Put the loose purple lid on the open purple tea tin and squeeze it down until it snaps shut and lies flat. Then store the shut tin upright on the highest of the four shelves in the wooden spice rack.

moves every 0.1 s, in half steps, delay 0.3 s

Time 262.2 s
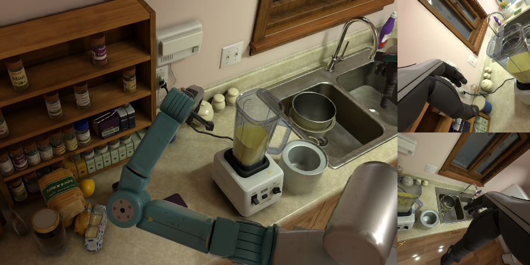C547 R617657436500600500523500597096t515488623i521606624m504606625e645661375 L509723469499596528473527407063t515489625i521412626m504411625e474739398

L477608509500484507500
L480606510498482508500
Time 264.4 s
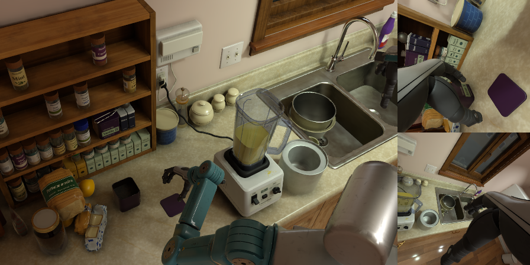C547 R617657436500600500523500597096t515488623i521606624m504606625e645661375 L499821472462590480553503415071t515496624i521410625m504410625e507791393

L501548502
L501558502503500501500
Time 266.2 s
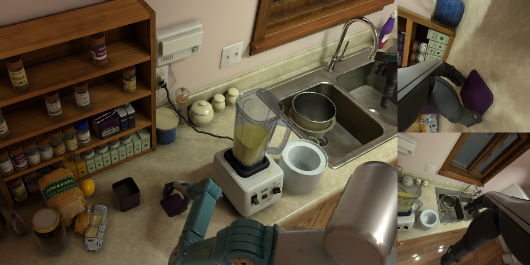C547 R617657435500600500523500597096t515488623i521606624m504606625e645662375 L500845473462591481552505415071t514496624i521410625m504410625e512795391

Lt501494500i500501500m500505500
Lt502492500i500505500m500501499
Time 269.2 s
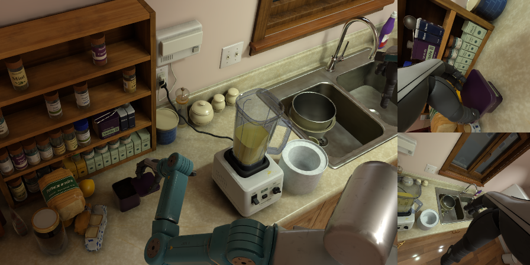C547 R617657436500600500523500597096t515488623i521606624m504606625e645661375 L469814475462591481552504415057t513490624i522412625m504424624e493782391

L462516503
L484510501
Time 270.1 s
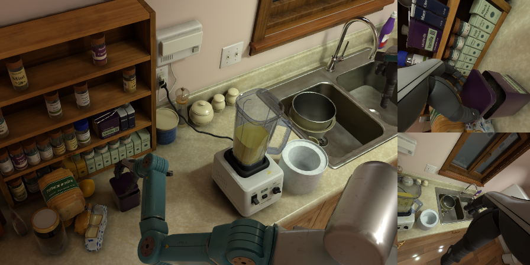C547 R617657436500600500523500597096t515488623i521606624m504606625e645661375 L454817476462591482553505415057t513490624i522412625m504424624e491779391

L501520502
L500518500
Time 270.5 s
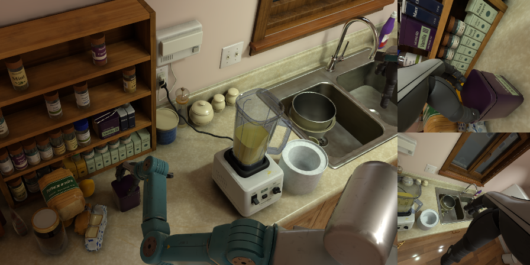C547 R617657436500600500523500597096t515488623i521606624m504606625e645661375 L455822476464592482553504415057t513490624i522412625m504424624e493781392

L504526500
L503530501
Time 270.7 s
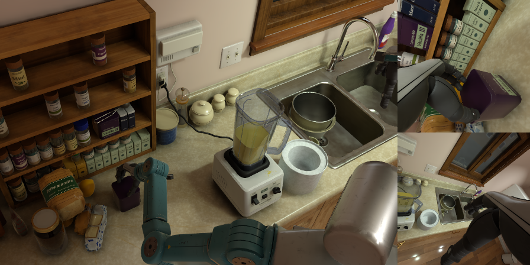C547 R617657436500600500523500597096t515488623i521606624m504606625e645661375 L455824476464592482553504415057t513490624i521412625m504424624e493781392

L503530501
L502528499498500497500
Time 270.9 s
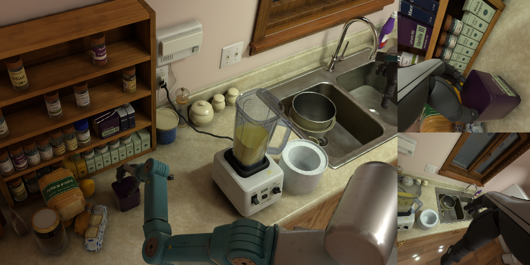C547 R618657435500600500523500597096t515488623i521606624m504606625e645661375 L456824476464591482553505416057t511490624i520412625m504424624e494782392

hold
hold
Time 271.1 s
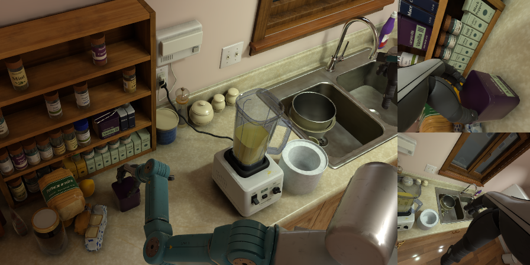C547 R618657435500600500523500597096t515488623i521606624m504606625e645661375 L456825477463591482554505416057t509491624i519413625m504424624e494782393

L499518498
L498510497
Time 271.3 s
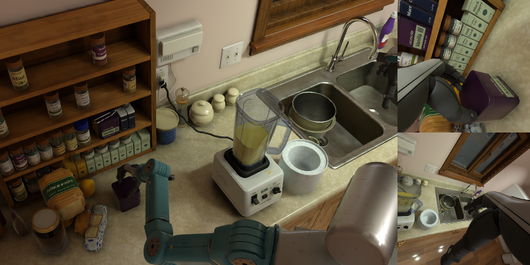C547 R618657435500600500523500597096t515488623i521606624m504606625e645661375 L456825477464591482554505416057t509491624i519413625m504424624e494782393

L496504498
L498498497
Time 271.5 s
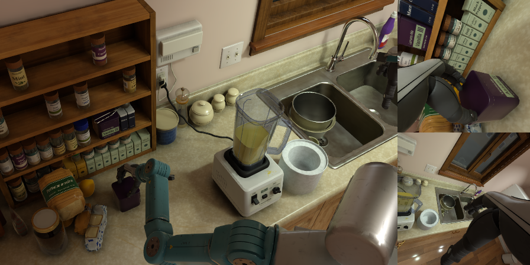C547 R618657435500600500523500597096t515488623i521606624m504606625e645661375 L456825477464591482554505416057t509491624i519412625m504424624e494782393

L498494497
L499494498
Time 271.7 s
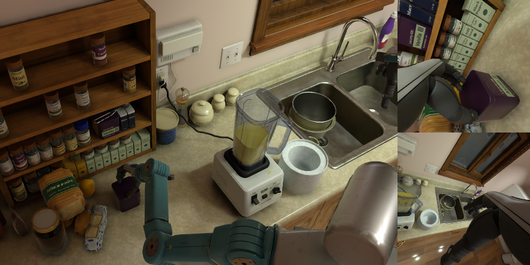C547 R617657435500600500523500597096t515488623i521606624m504606625e645662375 L456825477464592482554504416057t511491624i521413625m504424624e494782392

L498494501
L500494500
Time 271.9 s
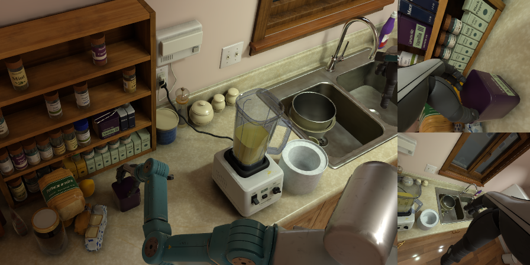C547 R617657436500600500523500597096t515488623i521606624m504606625e645662375 L456824476465592481554503416057t513490624i522412625m504424624e493781392

L500496500
hold
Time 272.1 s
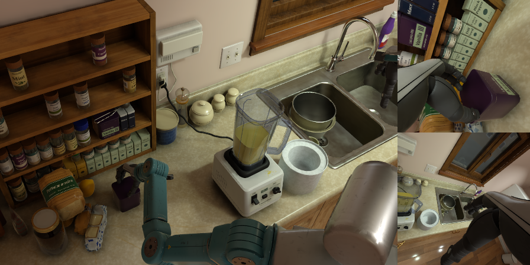C547 R617657436500600500523500597096t515488623i521606624m504606625e645662375 L455824476465592481554503416057t513490624i522412625m504424624e493781392

Lt501491499
Lt499511502i500495501m500497501
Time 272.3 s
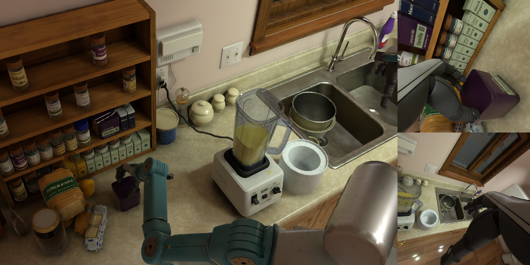C547 R617657436500600500523500597096t515488623i521606624m504606625e645661375 L455823476465592481554504416043t515480624i521420625m504424624e493781392

Lt499513502
Lm500498501
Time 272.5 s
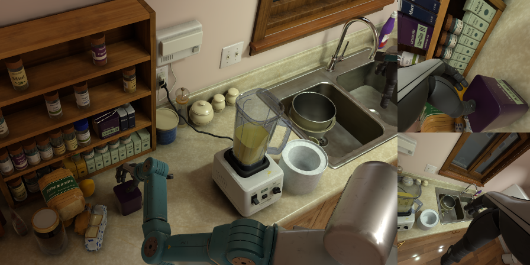C547 R617657436500600500523500597096t515488623i521606624m504606625e645661375 L455823476465592481554503416031t516472623i521428624m504424624e493781392

hold
L500498500t500502500i500499500m500499500
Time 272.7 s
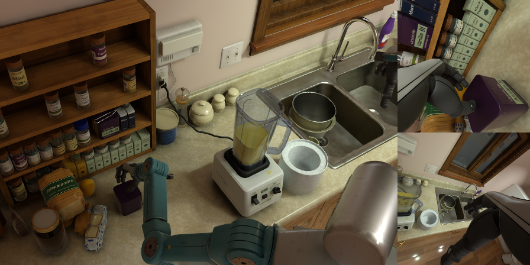C547 R617657436500600500523500597096t515488623i521606624m504606625e645661375 L455823476465592481554503416043t515480624i521423625m504422625e493781392

L500490500502500496500t500507500i500493500m500493500
L499480498505500492500t500512500i500488500m500488500
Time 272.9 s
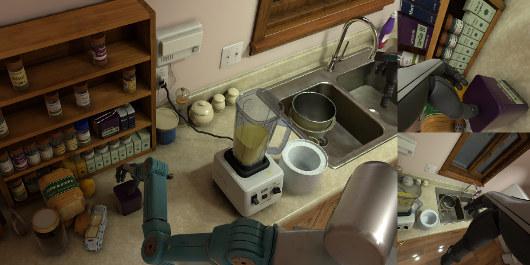C547 R617657436500600500523500597096t515488623i521606624m504606625e645661375 L455823476465592481554503416047t515484625i521422625m504422625e493781392

L499480494510500482500t500517500i500484500m500484500
L497486492516500473500t500518500i500483500m500483500
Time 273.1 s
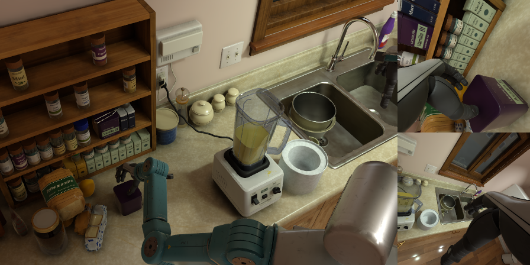C547 R617657436500600500523500597096t515488623i521606624m504606625e645661375 L455822476466592482554503416051t515486625i521420625m504420625e493781392

L497490492519498470500t500517498i500485499m500484500
L499492491521496469500i500491499
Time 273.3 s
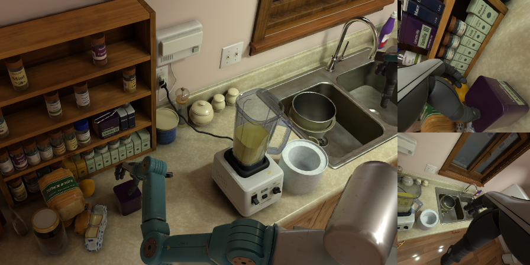C547 R617657436500600500523500597096t515488623i521606624m504606625e645661375 L456820476471595485554503416071t515496625i521410626m504410626e492780390

L499494491522494467500i500496499
L498498489523492469500
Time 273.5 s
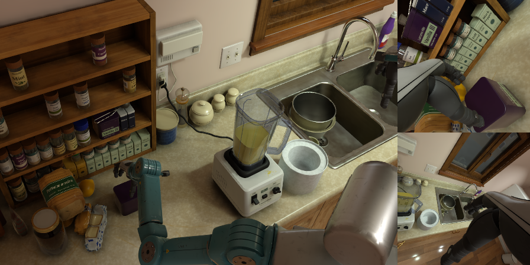C547 R617657435500600500523500597096t515488623i521606624m504606625e645661375 L456819475482598492555503416094t515508624i521398625m504399626e491781388

L498500489523490472500
L498500489524488474500
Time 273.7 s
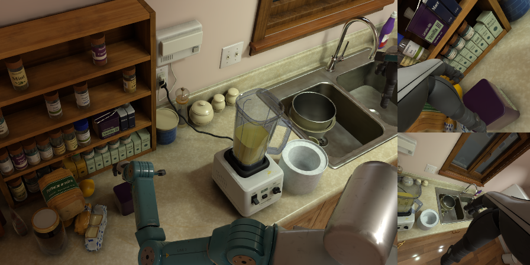C547 R617657436500600500523500597096t515488623i521606624m504606625e645661375 L456819475495600500557503418096t515512623i521395625m504394626e491782385

L499502491525486475500
L501502490526482477500
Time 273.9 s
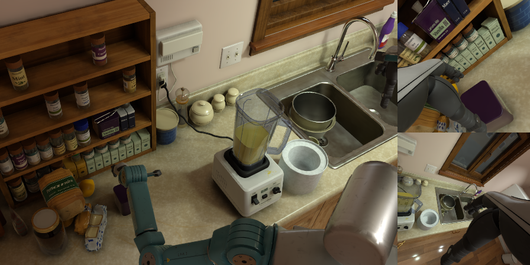C547 R617657435500600500523500597096t515488623i521606624m504606625e645661375 L456818474505599509560504420096t515512623i521394624m504394626e493784383

L501502490527480479500
L503502489526478481500
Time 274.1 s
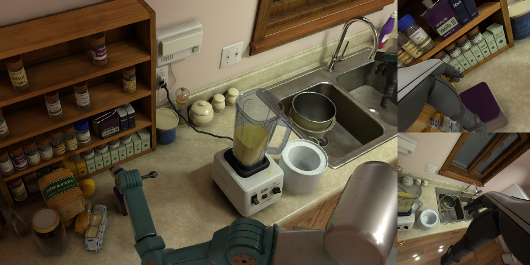C547 R617657436500600500523500597096t515488623i521606624m504606625e645661375 L457818473514597518564505424096t515512623i521394624m504394626e495786380

L503504489524476483500
L503504489524474485500
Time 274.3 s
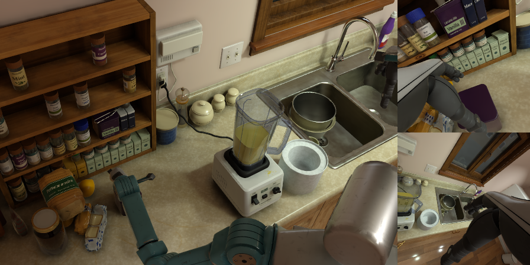C547 R617657436500600500523500597096t515488623i521606624m504606625e645661375 L457818472520593529570507429096t515512623i521394624m504394626e498789378

L504502491523472488500
L504502491521472489500
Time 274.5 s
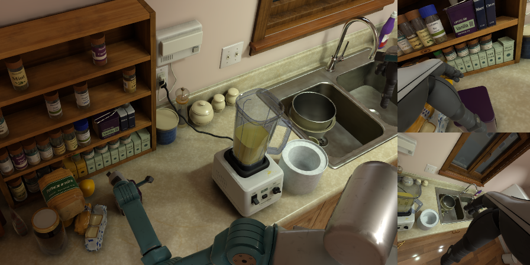C547 R617657436500600500523500597096t515488623i521606624m504606625e645661375 L457818472523589540577508437096t515512623i521394624m504394626e502792376

L506502491521470489500
L506504491520468490500
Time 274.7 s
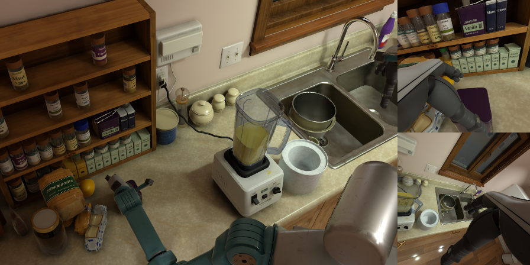C547 R617657436500600500523500597096t515488623i521606624m504606625e645661375 L458818471523584550584510446096t515512623i521394624m504394626e508795375

L506504491519468493500
L507502493517468494500
